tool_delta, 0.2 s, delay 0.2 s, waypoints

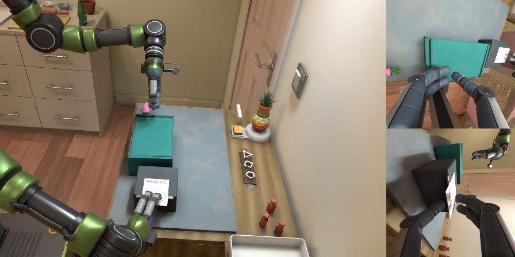R -47 683 512, 26 20 95, 0 -98 20, 20, tips 0 -19 146, 12 18 147, -12 18 147. L -79 604 855, 4 91 -40, 2 -40 -91, 2, tips 0 10 146, 12 -9 147, -12 -9 146. Base. Camera 1624, 5 63 77, 100 -8 0

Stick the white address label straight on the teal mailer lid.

R499500501501500499501t500500500i500500500m500500500 L500500500500500500501t500500500i500500500m500500500 B500500500
